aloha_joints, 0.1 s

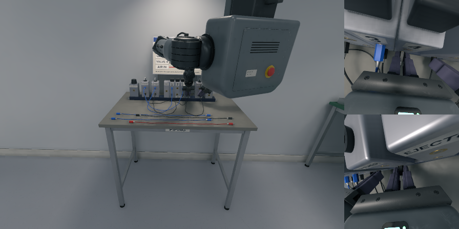R joints 94 45 -125 109 -27 -34 -9, 563 -185 70, 61 16 -77, -36 -81 -46, 13. L joints 93 -2 -120 72 -41 -11 -37, 605 -93 71, 44 -25 -87, -40 -91 6, 13. Torso joints 617. Base. Camera -524 539 504, 82 -36 -44, -39 -92 2
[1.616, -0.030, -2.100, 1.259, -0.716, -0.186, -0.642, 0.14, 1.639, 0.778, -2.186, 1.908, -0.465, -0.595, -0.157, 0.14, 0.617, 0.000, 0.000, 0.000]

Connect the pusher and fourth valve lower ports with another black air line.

[1.616, -0.028, -2.099, 1.265, -0.717, -0.190, -0.640, 0.29, 1.639, 0.781, -2.187, 1.910, -0.463, -0.595, -0.159, 0.30, 0.617, 0.000, 0.000, 0.000]
